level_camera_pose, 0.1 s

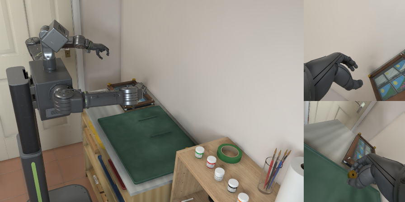R -63 1076 1683, 0 100 -1, -32 1 95, 18, tips 13 23 105, 20 53 105, 5 54 105, -8 36 47, -18 35 42. L -272 841 1927, 36 91 22, -78 42 -46, 33, tips 13 -16 104, 20 -62 106, 5 -62 105, -8 -34 56, -18 -33 50. Base. Camera 2000, 3 52 85, 100 -6 0
R484769671500600499468501595018t500500500i500500500m500500500r500500500l500500500 L432710732536591522422542454033t500500500i500500500m500500500r500500500l500500500 B500500500

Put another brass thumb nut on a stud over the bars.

R473770685500600500457500590004t501513496i499494498m500494497
